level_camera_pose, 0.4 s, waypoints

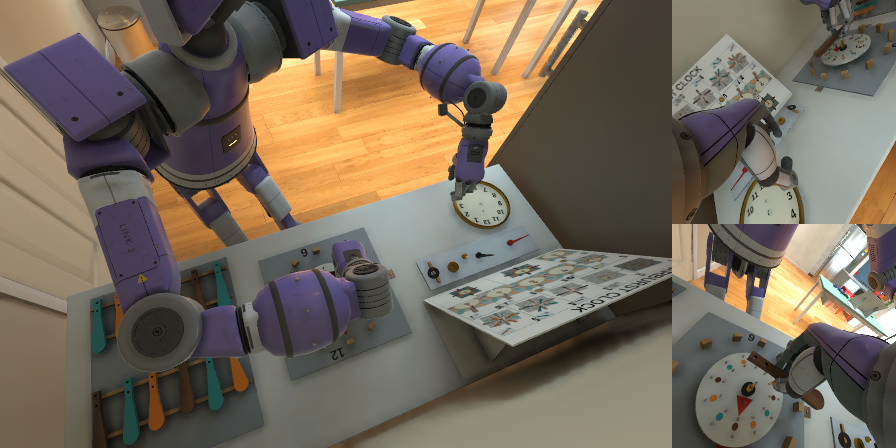R 34 685 249, 0 100 0, -17 0 99, 13, tips 15 31 124, 23 59 125, 7 60 125, -10 43 56. L 315 666 470, 0 100 0, 8 0 100, 21, tips 17 -21 107, 17 -72 108, 6 -43 74, -10 -40 66. Base. Camera 785, 3 88 48, 100 -3 0
R508671312500600500483500599013t500500500i500500500m500500500r500500500 L579667367500600500508500600021t500500500i500500500m500500500r500500500 B500500500

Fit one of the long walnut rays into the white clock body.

R524677314501600500465500594000t501512497i499495498m499494497 L579667367500600500508500600022t500501500
